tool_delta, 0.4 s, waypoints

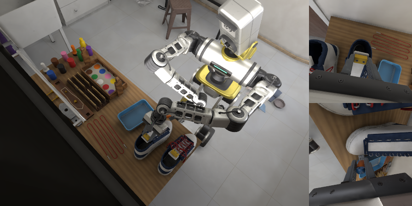R 153 973 455, -55 83 -6, -56 -42 -71, 21. L 13 898 316, -32 89 -32, -71 0 71, 35. Base. Camera 1859, 5 87 49, 100 -5 0

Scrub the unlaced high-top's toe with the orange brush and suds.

R507500476500501500479 L500500500500500500466 B500500500
